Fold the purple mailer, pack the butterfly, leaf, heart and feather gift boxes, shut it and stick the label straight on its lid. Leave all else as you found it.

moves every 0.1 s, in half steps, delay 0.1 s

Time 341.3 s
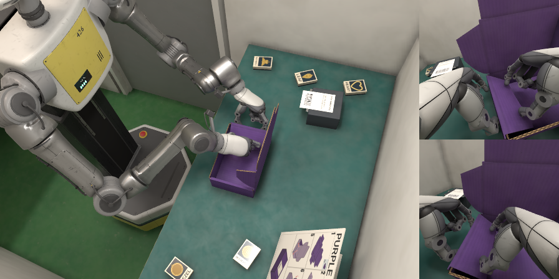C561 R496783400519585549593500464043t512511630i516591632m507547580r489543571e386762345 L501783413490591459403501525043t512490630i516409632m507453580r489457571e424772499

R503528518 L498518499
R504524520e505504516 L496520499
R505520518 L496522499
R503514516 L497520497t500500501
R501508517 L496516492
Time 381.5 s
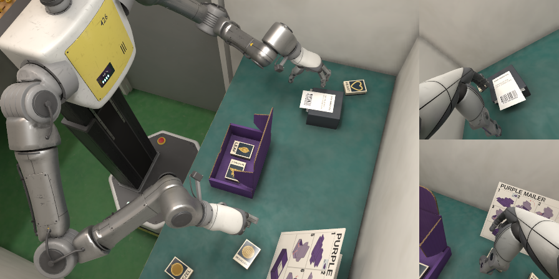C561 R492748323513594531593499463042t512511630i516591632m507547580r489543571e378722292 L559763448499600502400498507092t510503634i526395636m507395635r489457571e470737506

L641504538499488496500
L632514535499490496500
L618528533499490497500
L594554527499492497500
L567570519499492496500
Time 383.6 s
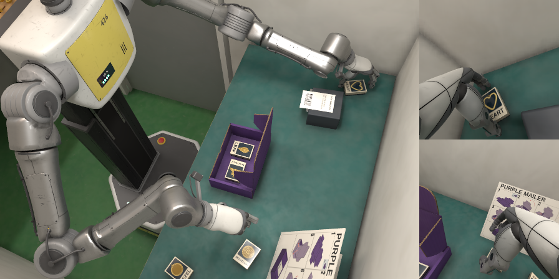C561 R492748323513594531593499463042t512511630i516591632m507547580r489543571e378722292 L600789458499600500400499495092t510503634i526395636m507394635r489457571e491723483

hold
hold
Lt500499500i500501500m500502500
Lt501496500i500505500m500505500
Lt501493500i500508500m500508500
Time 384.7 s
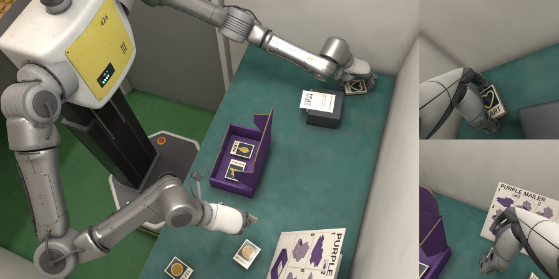C561 R492748323513594531593499464042t512511630i516591632m507547580r489543571e377722292 L600791458500600500400500495072t511493634i526405636m507405635r489457570e491723481

Lt500487500i499508500m500508499r500500497
Lt500487500i500508500r500500497
Lt500487500r500500497
Lt500487499r500500497
Lt500487499r500499497
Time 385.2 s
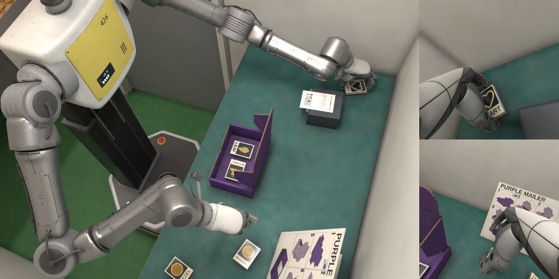C561 R492748323513594531593499464042t512511630i516591632m507547580r489543571e377722292 L600791458500600500400500495070t511493634i526407636m507406635r489456566e491723481

Lt500487499r500499497
L495496503t500487500r500499497
Lt500487500r500499498
Lt500487500
L497496501t500487500i499506500r500498499
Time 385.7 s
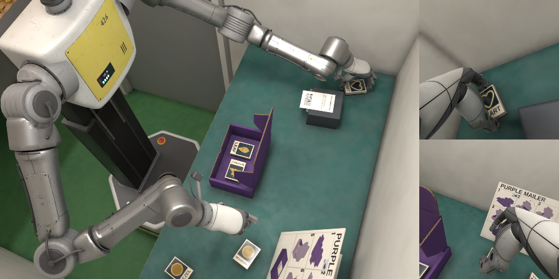C561 R492748323513594531593499464042t512511630i516591632m507547580r489543571e377722292 L600791458500600500400500495070t511493634i526407636m507406635r489454561e491723481

Lt500487500
Lt500487500
L496476501t500487500
L496440501t500487499
L487410500t500487499
L474394496500504500500t500487499e495498551
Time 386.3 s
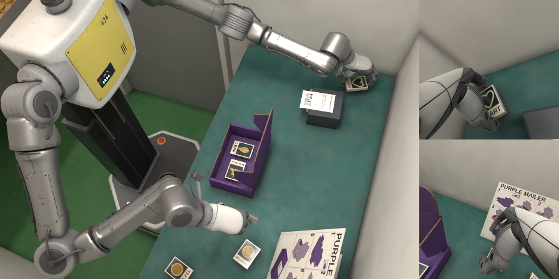C561 R492748323513594531593499464042t512511630i516591632m507547580r489543571e377722292 L599783458500600500400500495070t511493634i526407635m507406635r489453560e490723484

L445406487500506500500t500487500
L412432479499508502500t500487500
L385460472499510502500t500487500
L372480468499512502500t500487500
L363490468499512502500t500487500
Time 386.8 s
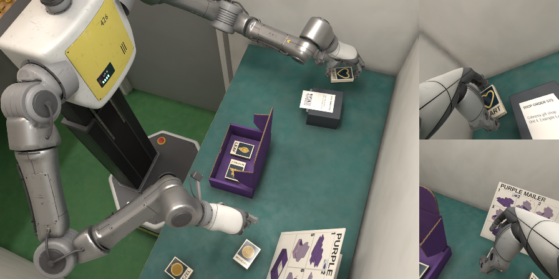C561 R492748323513594531593499464042t512511630i516591632m507547580r489543571e377722292 L579765453501600500400501502070t511493634i525407636m507406635r489453560e481730499

L362494467499512504500t500487500e435542532
L364494466499510504500t500487500e439536527
L364494466501510504500t500487499
L362494465501512503500t499487499i500506500
L362494465501512503500t499487499
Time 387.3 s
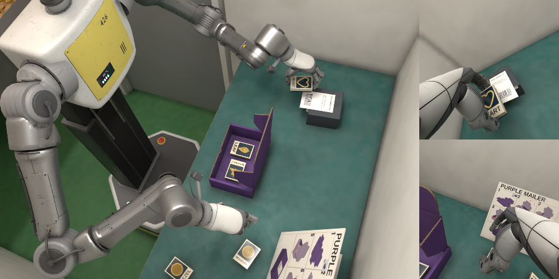C561 R492748323513594531593499464042t512511630i516591632m507547580r489543571e378722292 L539763443501600500401501513070t512493634i526407636m507406635r489453560e459744508

L363494468499510504500t499487500
L364494466499510504500t499487500e441526500
L366496458499512502500t499487500e448524492
L374500446501512503500t499487500
L382504429501510503500t499487500
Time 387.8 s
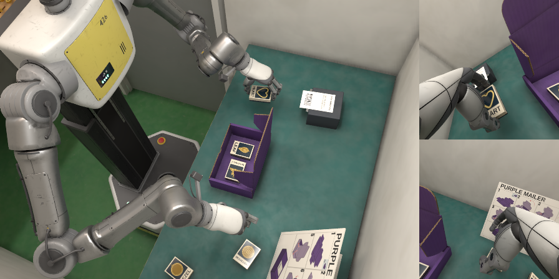C561 R491748323513594531593499464042t512511630i516591632m507547580r489543571e378722292 L508761433501600500402501521070t511493634i526407636m507406635r489453560e446750509

L393506414499510502500t499487500
L403510402499512502500t499487499e477522426
L412510399501512503500t499487499e485518422
L437510401499508502500t499487499e495512417
L472512401t499487500e506504414
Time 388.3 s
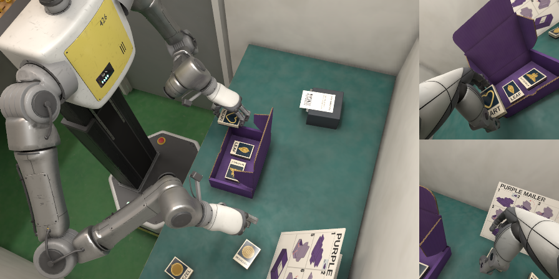C561 R492748323513594531593499464042t512511630i516591632m507547580r489543571e378722292 L482763409501600501405501530070t512493634i526407636m507406635r489453560e437756492

L499512401t499487500e517498411
L510510402t499487500e521492414
L512510403t499487500e522488417
L512510403t499487500
L509508425t499487499
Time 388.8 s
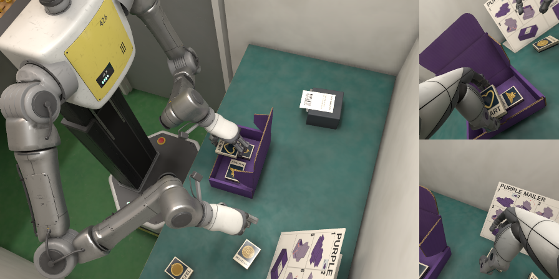C561 R492748323513594531593499464042t512511630i516591632m507547580r489543571e378722292 L482767382500600501405500531070t511493634i526407636m507406635r489453560e441756469

L505504464t499487499
Lt499487499
Lt499487500
Lt499487500
Lt499487500
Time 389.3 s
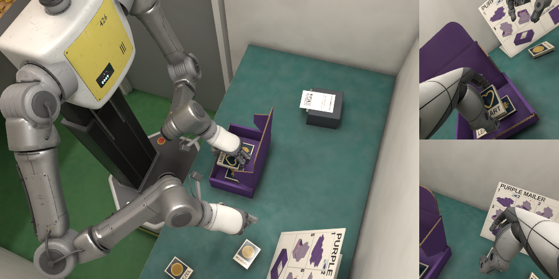C561 R491748323513594531593499464042t512511630i516591632m507547580r489543571e378722292 L483768375500600500405500531070t511493634i526407636m507406635r489453560e442754461

L499498502t499487500
L501500504t499487500
Lt499487499
Lt499487499
L499498502t499487499
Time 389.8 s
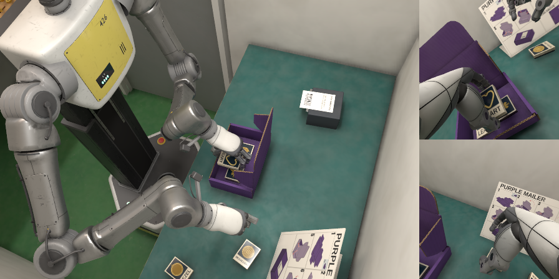C561 R491748323513594531593499464042t512511630i516591632m507547580r489543571e378722292 L484768375500600500405500531070t512493634i526407636m507406635r489453560e442754462

Lt499487500
L499502502t499487500
L506528500t499487500
L511554499t499487500
L511558499t499487500
L506550500t499487499e503502511
